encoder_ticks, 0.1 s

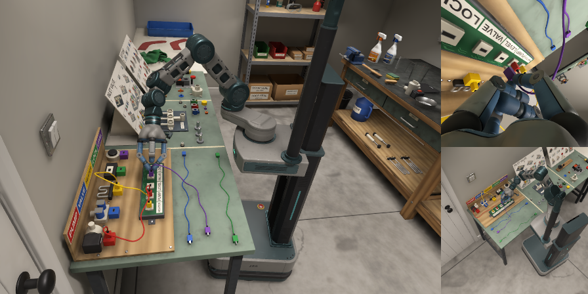R joints 37 -61 33 104 -45 18 -53, 503 286 120, -6 70 -71, -17 69 70, 0, tips 0 21 128, 8 0 157, 0 -19 96, -9 0 157. Torso joints 585. Base. Camera 292 1100 834, -4 -80 -59, -100 -1 8
2470,1353,2427,3230,1541,2256,1441,0,0,21,128,8,0,157,0,-19,96,-9,0,157,585,0,0,2048

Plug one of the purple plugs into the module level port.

2449,1413,2525,3174,1456,2239,1443,0,0,28,122,-11,0,145,0,-23,99,10,0,145,586,0,0,2048
